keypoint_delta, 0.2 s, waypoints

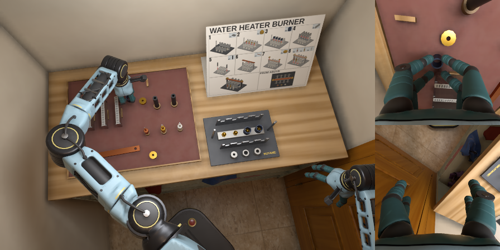R 462 942 88, 0 100 0, -68 0 73, 112, tips 19 -66 131, 19 66 131, -19 66 131, -19 -66 131. L -235 1024 447, 0 100 0, 22 0 -98, 13, tips 19 15 131, 19 -15 131, -19 -15 131, -19 15 131. Base. Camera 1077, 0 95 30, 100 0 0

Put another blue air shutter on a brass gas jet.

R500500500500500500500500500 L500520500500500496498500505i500500500m500500500r500500500 B500500500
